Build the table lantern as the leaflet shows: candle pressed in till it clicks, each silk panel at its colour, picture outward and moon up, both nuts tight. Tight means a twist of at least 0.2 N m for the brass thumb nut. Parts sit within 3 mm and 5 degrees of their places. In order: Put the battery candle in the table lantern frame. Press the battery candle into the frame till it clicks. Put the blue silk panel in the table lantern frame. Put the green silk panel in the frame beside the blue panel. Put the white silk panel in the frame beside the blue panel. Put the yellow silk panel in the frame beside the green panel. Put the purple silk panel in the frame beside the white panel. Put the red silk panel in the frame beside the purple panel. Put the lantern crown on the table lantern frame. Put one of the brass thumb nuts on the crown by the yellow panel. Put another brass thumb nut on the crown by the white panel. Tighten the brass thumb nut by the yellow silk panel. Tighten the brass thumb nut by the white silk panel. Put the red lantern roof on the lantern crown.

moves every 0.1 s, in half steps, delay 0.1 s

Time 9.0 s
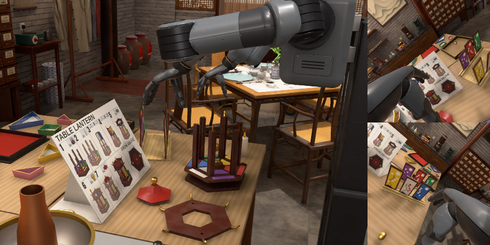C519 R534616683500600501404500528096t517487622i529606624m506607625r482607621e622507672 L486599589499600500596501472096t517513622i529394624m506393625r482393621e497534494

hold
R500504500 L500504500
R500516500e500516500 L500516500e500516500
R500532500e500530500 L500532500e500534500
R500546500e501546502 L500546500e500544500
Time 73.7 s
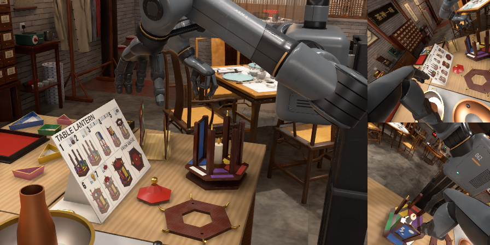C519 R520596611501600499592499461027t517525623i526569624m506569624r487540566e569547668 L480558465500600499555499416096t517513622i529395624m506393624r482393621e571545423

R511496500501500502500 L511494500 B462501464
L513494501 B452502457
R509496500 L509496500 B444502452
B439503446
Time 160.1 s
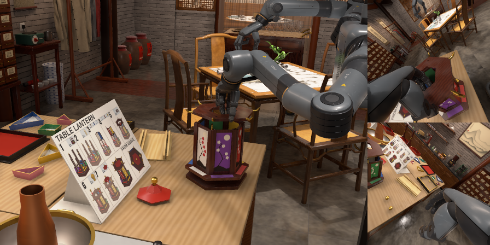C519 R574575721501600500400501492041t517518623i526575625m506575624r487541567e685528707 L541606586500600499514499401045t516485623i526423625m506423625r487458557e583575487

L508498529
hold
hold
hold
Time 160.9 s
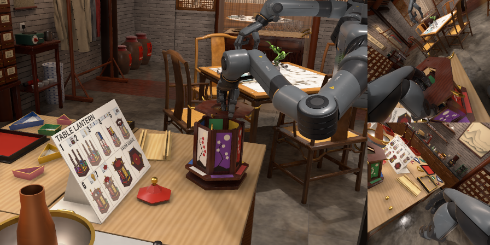C519 R574575721501600500400501492041t517518623i526575625m506575624r487541567e685528707 L539607588499600501510501401045t516485623i526423625m506423625r487458557e584575487

L485510480
L494508492
hold
L500500500501500502500
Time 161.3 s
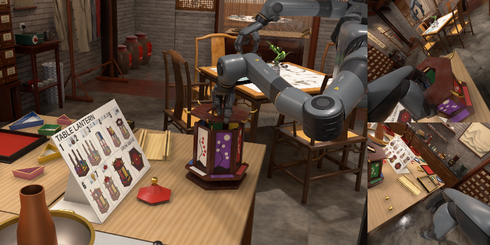C519 R574575721501600500400501492041t517518623i526575625m506575624r487541567e685528707 L537609584499600501511501401045t516485623i526423625m506423625r487458557e585575485

hold
hold
hold
L500500500
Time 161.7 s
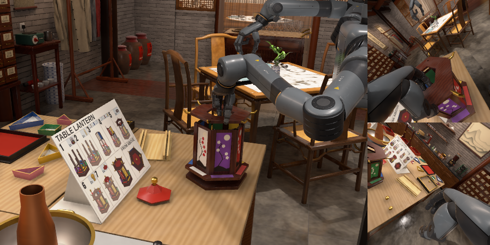C519 R574575721501600500400501492041t517518623i526575625m506575624r487541567e685527707 L537609584499600501511501401045t516485623i526423625m506423625r487458557e585575485

L501504502
L501506502
L502506499
L502504499
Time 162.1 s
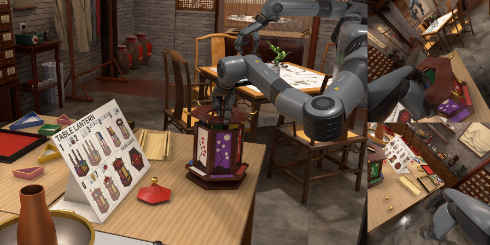C519 R574575721501600500400501492041t517518623i526575625m506575624r487541567e685528707 L537611585499600501511501401045t516485623i526423625m506423625r487458557e585576485

L502504499
L500506500
L500506500
L500504500
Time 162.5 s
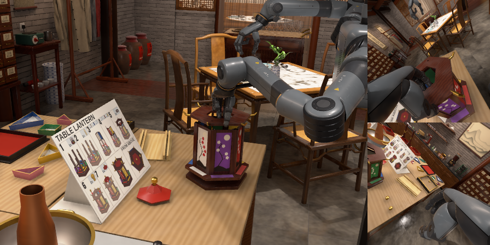C519 R574575721501600500400501492041t517518623i526575625m506575624r487541567e685528707 L537612585499600501511501401045t516485623i526423625m506423625r487458557e586577485

L502504499
hold
hold
hold
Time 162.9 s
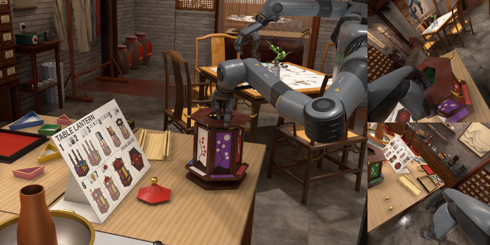C519 R574575721501600500400501492041t517518623i526575625m506575624r487541567e685528707 L537613584499600501511501401045t516485623i526423625m506423625r487458557e586577485

L500500500502500499500
L500504500
L500508500
L500508500504500500500
L500508500
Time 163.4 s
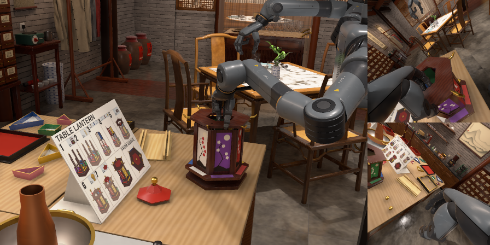C519 R574575721501600500400501492041t517518623i526575625m506575624r487541567e685528707 L537614585499600502511502401045t516485623i526423625m506423625r487458557e587578485

L500508500
L500508500502500499500
L500508500
L500506500
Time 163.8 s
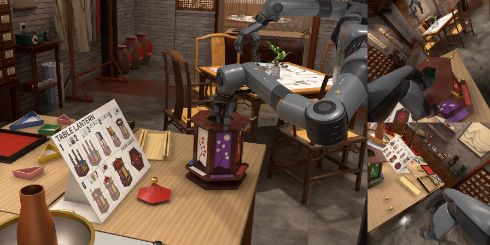C519 R574575721501600500400501492041t517518623i526575625m506575624r487541567e685527707 L537616585499600503511503401045t516485623i526423625m506423625r487458557e587578485

L502504499
L502504499
L500498500
hold
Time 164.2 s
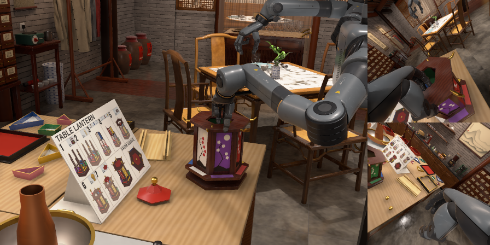C519 R575575721500600500400500492041t517518623i526575625m506575624r487541567e685527707 L537617585499600503511503401045t516485623i526423625m506423625r487458557e587578485

hold
hold
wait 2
R499500498 Lt504462489i499518496m500523492r500499499
R490500487 L502500499500500500500t502481497i500509499m500512497
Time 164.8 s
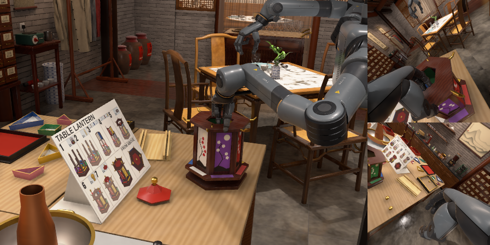C519 R574575721500600500400500492041t517518623i526575625m506575624r487541567e685527707 L537617585499600503511503401045t516485623i526423625m506423625r486458557e587578485

R478500470 L502498499t500501500i500499500m500501500r500501500
R457500447 Lm500499500r500501501
R442500427 L499496498t500501500i500498500m500498500
R433500416 Lt500501500i500498500m500498500
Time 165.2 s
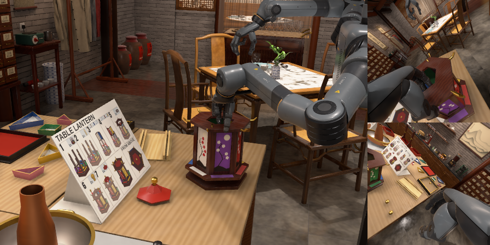C519 R566575711501600500400501492041t517518623i526575625m506575624r487541567e679525709 L537616585499600503511503401050t516488623i526421625m506421625r487458557e587578485

R431502412 L499496498t500502500i500497500m500497500
R432522414 L500490500t500507500i501492500m500493500r500501504
R437550420 L501480502t500505500i501494500r500501505
R453588437 L501462502t501502500i500498500m500497500r500501506
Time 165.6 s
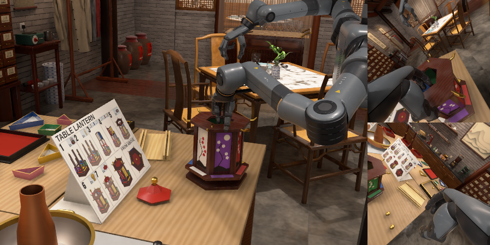C519 R552580693501600500400501492041t517518623i526575625m506575624r487541567e663522712 L537614584499600503511503401062t516493624i527414625m506415625r487459561e587577485

R470618461e442508508 L499448498r500501505
R488634481e450516506 L495440483500494500500t500499500
R498634496 L492438462500486500500t500499500r500500502
R504638500 L484438428497476499500
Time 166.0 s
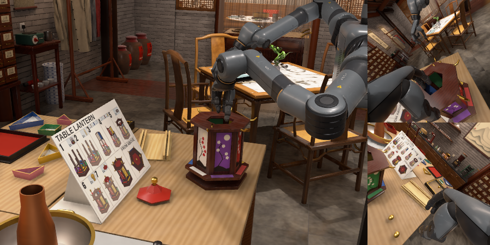C519 R547607687501600500400501492041t517518623i526575625m506575624r487541567e651525714 L535602580499600503516504401061t517492624i527415625m506414625r487460566e587572482

R504636500 L476438399497468499500r500500501
R504638500 L470438385497462499500
R503638501 L468438381497460499500
R503636503 L468438381497460499500
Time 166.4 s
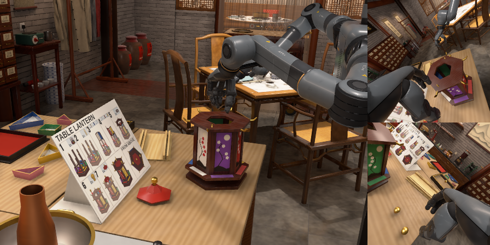C519 R547636686501600501400501492041t517518623i526575625m506575624r487541567e641539715 L530588557498600502542503409061t517492624i527415625m506414625r487460566e600559471

R504628505499502503500 L468440381497460497500
R504598505 L467446379497460497500
R502564506 L467454379497460499500
R500530504 L467472379497460499500
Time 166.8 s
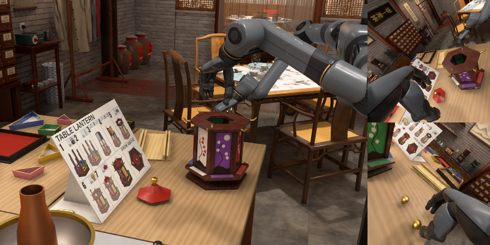C519 R547657687501600500400501492041t517518623i526575625m506575624r487541567e638555714 L523576532499600501566501425061t517492624i527415625m506414625r487460566e610558467

L468488385497462499500
L475496413499470498500
L484500444499480498500
L492502471497490499500
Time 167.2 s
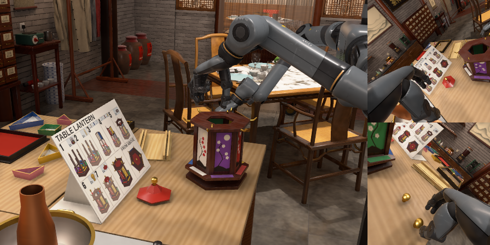C519 R548658687500600500400500493041t517518623i526575625m506575624r487541567e638556714 L519575513500600501581501441061t517492624i527415625m506414625r487460566e614561466

hold
hold
hold
R504514498500498500500t500502500i500498500m500498500
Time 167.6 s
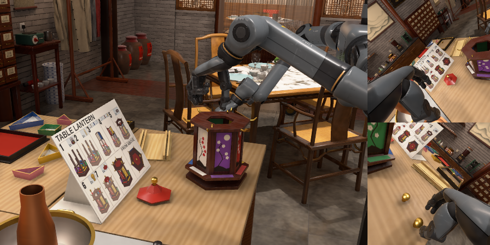C519 R548658687500600500400500493041t517518623i526575625m506575624r487541567e639556714 L518575512500600500582500442061t517492624i527415625m506414625r487460566e614561466

R506530498t500506500i500496500m500497500r500500499e498520496
R504540498t500502500i500498500m500499500r500499500e495530493
R502540499t500507499i500496499m500497499r500500499e497532493
R502534499t500499500i500501500m500500501r500500501e499528494
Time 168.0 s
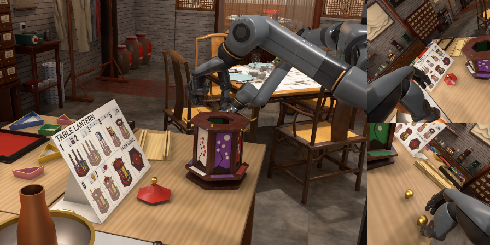C519 R548666687501600500400501492033t517522623i526572625m506573624r487540566e638562713 L518575511500600500582500442061t517492624i527415625m506414625r487460566e614561466

R500522500i500501500
R500510500m500501501
hold
hold
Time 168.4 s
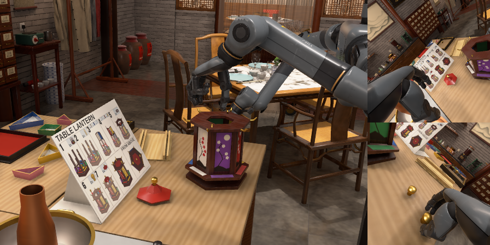C519 R548669687500600500400500492035t517521623i526573625m506573625r487540567e638565712 L518575511500600500582500442061t517492624i527415625m506414625r487460566e614561466

Rt500502500i500497500m500496499
Rt500508500i499492500m500490499
Rt500506500i499494500m500494500
Rt501510498i500496499m500496499r500500498
Rt502522493i499490497m500490496r500500497
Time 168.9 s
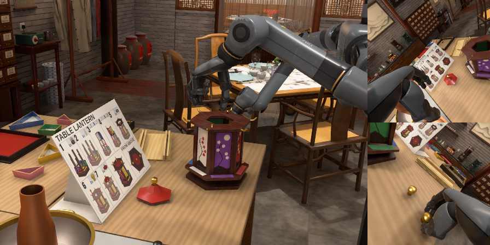C519 R548669687500600500400500492023t517527623i525566625m506566625r487540567e638565712 L518575511500600500582500442061t517492624i527415625m506414625r487460566e614561466

Rt504534486i499483494m500484493r500500497
Rt504533486i498480493m500484493r500500497
R501500502498500501500t504526490i499482495m500487495r500500497
R500498500t503521492i499484495m500490496r500500497
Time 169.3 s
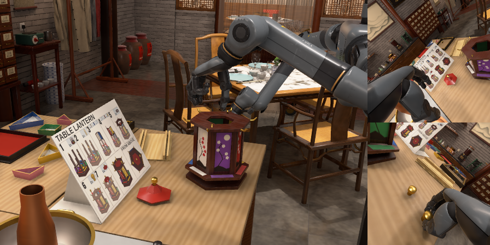C519 R548669687500600500400500492016t516532622i525566624m506563623r487540563e638565712 L518575511500600500582500442061t517492624i527415625m506414625r487460566e614561466

R501486497501496502500t503522492i499485495r500500497
R499468492501488502500r500500497
R498440475500468500500
R497420458499448498500t504525490i499484495m500489495r500501498
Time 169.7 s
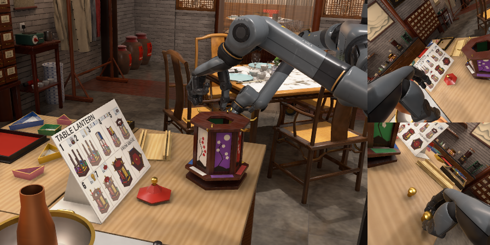C519 R548664686499600500401499485016t516531623i525566624m506563623r487541559e637559713 L518575512500600500582500442061t517492624i527415625m506414625r487460566e614561466

R494414446500436500500t504528488i499483494m500488494r500501498
R495418443500430500500t505532486i498481493m500486493 L499500498
R494418441499426498500t505533485i498480493m500485493r500501499e429394463
R493410438499418498500e439414459
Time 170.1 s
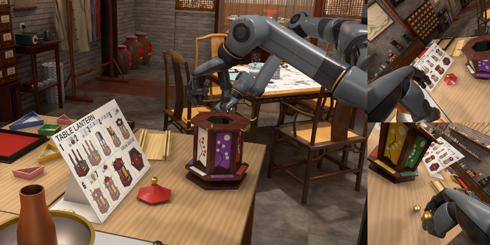C519 R547647673498600500419499441016t516532622i525566624m506562623r487542557e625536709 L518575511500600500582500442061t517492624i527415625m506414625r487460566e614561466

R497406432501410497500r500501499e451438462
R497402427501408497500e461468471
R497402427500408496500t505531486m500486494e460490474
R495402428500408496500e453492466
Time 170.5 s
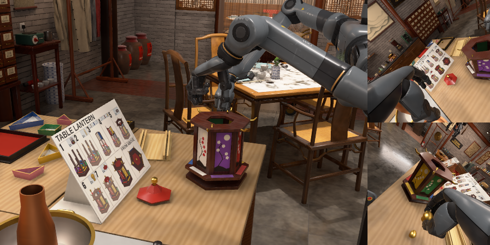C519 R546626658499600500472499404016t516532622i525566624m506562623r486543556e616528703 L518575511500600500582500442061t517492624i527415625m506414625r487460566e614561466

R492404427501410497500e439482450
R492404425499408498500t505530487i498481493e433474435
R491414423499408498500
R493438423501408497500
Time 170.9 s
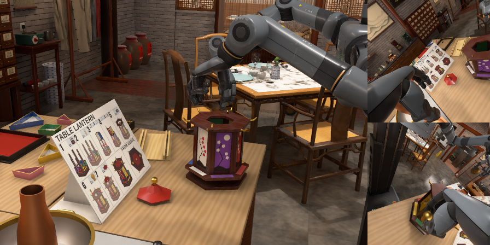C519 R545606643499600499538500408016t516532622i525566624m506563623r486543556e604523691 L518575512500600500582500442061t517492624i527415625m506414625r487460566e614561466

R493462423501408497500
R493484424499410498500t505529487m500487494
R494498435499424498500
R497506453500446500500
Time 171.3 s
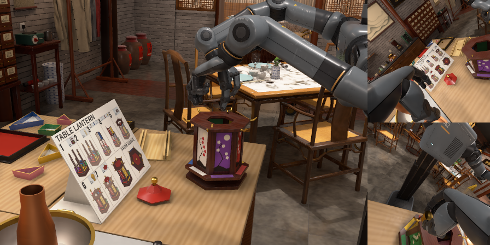C519 R544599627500600500587499451016t516532622i525566624m506563623r486543556e590525672 L518575511500600500582500442061t517492624i527415625m506414625r487460566e614561466

R499508472500468500500
R500508491500486500500
R500508500
hold
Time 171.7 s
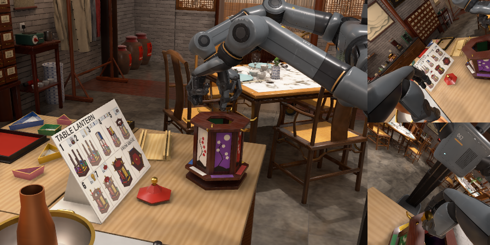C519 R543601622501600500595499470016t516532622i525566624m506563623r486543556e588527666 L518575511500600500582500442061t517492624i527415625m506414625r487460566e614561466

hold
hold
hold
R503482501t503517495i499489497m500493497
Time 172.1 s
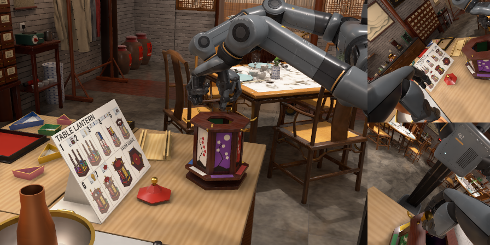C519 R543602622501600500595499470016t516532622i525566624m506563623r486543556e588527666 L518575511500600500582500442061t517492624i527415625m506414625r487460566e614561466

R501462502t500502500i500499500m500499500
R500434500t500499500i500501500m500501500e510464498
R500418500t500499500i500502500m500502500e512458497
R500426500i500502500m500502500
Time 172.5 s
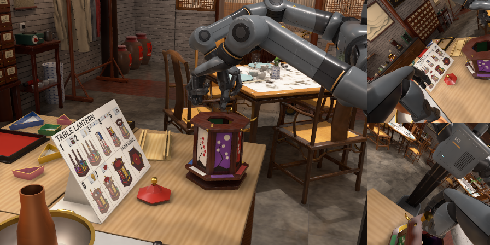C519 R543592622500600500595500470020t516529623i525568625m506564624r486543556e590521667 L518575512500600500582500442061t517492624i527415625m506414625r487460566e614561466

R502450499t500498500i500502500m500502500
R500476500t500491500i501508500m500508500r500499503
Rt500490500i501507500m500509500r500498506
Ri500504500r500497507
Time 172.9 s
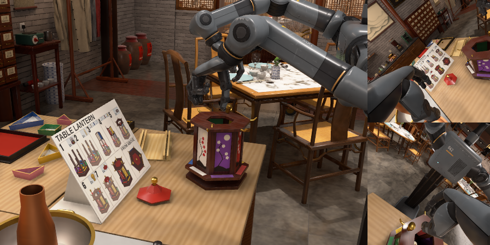C519 R543582622500600500595500470031t516524623i526574625m506570624r487542558e591518667 L518575511500600500582500442061t517492624i527415625m506414625r487460566e614561466

Rm500503501r500499506
R502500499r500500504
R503500497r500500503
R502504490494500501500r500500502
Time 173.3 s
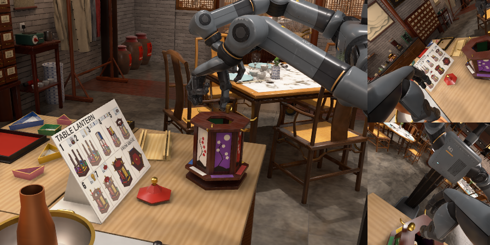C519 R543582622501600500595499470039t516519623i526575625m506575625r487540565e591518666 L518575511500600500582500442061t517492624i527415625m506414625r487460566e614561466

R503510481485500500500
R503516472478500501500t501500501
R503516462470500502500
R505516450462500503500
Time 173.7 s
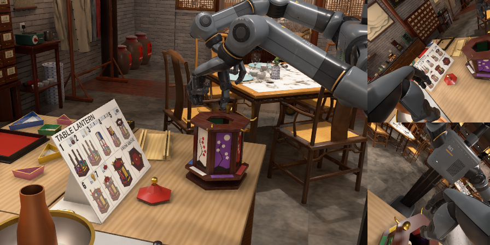C519 R544585616500599488595496470040t517519624i526575625m506575625r487540567e590522669 L518575511500600500582500442061t517492624i527415625m506414625r487460566e614561466

R504512444456504504500
R503506437450506504500
R498496435444510507500
R494484435440514508500
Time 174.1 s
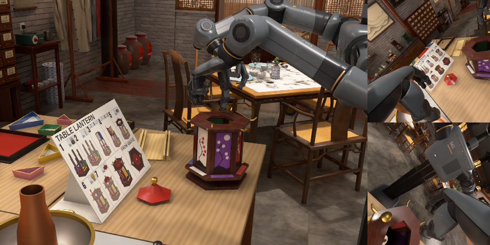C519 R544586603497590456595489470039t517519624i526575625m506575625r487540567e591530676 L518575511500600500582500442061t517492624i527415625m506414625r487460566e614561466

R487472440437520510500e515566546
R480458448435526511500e522576551
R467444464433534512500e529574551
R457432486435542511500
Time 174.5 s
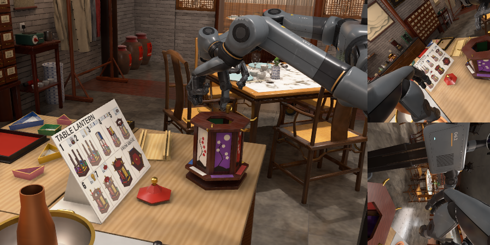C519 R540578589481560423590480462039t517519624i526575625m506575625r487540567e595544685 L518575511500600500582500442061t517492624i527415625m506414625r487460566e614561466

R448428510437548510500
R440424537441554510500
R435430567448560510500
R433438597453564507500
